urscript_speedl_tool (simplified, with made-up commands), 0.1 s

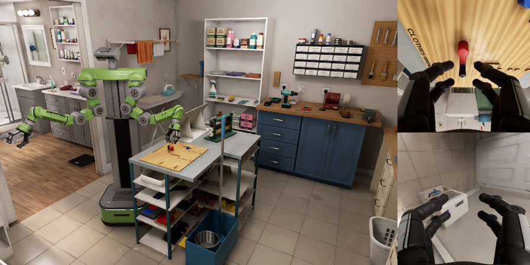R -1235 703 1628, -42 71 -57, -42 -71 -57, 53, tips 19 -34 146, 18 35 146, -18 35 146, -18 -34 146. L -211 805 1931, -22 89 -40, 87 -1 -49, 35, tips 19 25 147, 18 -25 147, -18 -25 147, -18 25 146. Base. Camera 896, 0 35 94, 100 -1 0

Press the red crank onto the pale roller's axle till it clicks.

right: speedl(in_tool([0.000, 0.000, 0.000, 0.00, 0.00, 0.00]), a=5)
right: rq_move(147)
right: set_thumb([0.000, 0.000, 0.000])
right: set_index([0.000, 0.000, 0.000])
right: set_middle([0.000, 0.000, 0.000])
right: set_ring([0.000, 0.000, 0.000])
left: speedl(in_tool([-0.005, 0.003, 0.007, 0.00, 0.00, 0.00]), a=5)
left: rq_move(185)
left: set_thumb([0.000, 0.000, 0.000])
left: set_index([0.000, 0.000, 0.000])
left: set_middle([0.000, 0.000, 0.000])
left: set_ring([0.000, 0.000, 0.000])
set_base([0.000, 0.000, 0.00])
